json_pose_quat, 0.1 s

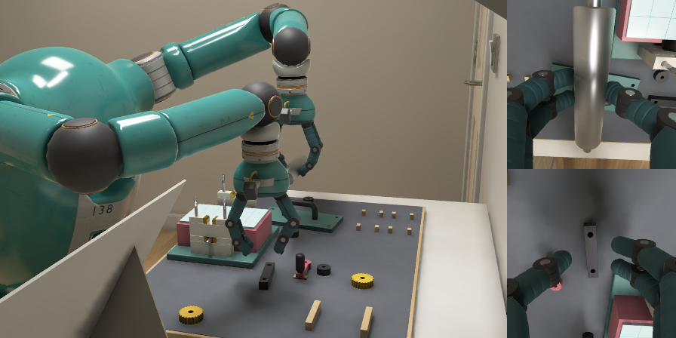R 499 -72 889, 0 1 -100, -97 -25 -1, 36, tips 0 -27 145, 12 26 147, -12 26 147. L 460 162 958, 1 1 -100, -99 -14 -1, 24, tips 0 20 145, 12 -21 146, -12 -21 146. Base. Camera 898 -932 1285, -42 87 -27, 90 43 -2
{"right": {"position": [0.499, -0.072, 0.889], "rotation": [0.004, -0.791, 0.612, 0.000], "gripper": 0.036, "thumb": [0.000, -0.027, 0.145], "index": [0.012, 0.026, 0.147], "middle": [-0.012, 0.026, 0.147]}, "left": {"position": [0.460, 0.162, 0.958], "rotation": [0.007, -0.755, 0.655, 0.001], "gripper": 0.024, "thumb": [0.000, 0.020, 0.145], "index": [0.012, -0.021, 0.146], "middle": [-0.012, -0.021, 0.146]}, "base": [0.000, 0.000, 0.000]}

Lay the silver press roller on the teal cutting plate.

{"right": {"position": [0.498, -0.073, 0.888], "thumb": [0.000, -0.027, 0.146]}, "left": {"position": [0.426, 0.128, 0.980], "rotation": [0.002, -0.755, 0.656, 0.002], "gripper": 0.009, "thumb": [0.000, -0.005, 0.133], "index": [0.012, 0.000, 0.138], "middle": [-0.012, 0.000, 0.138]}}
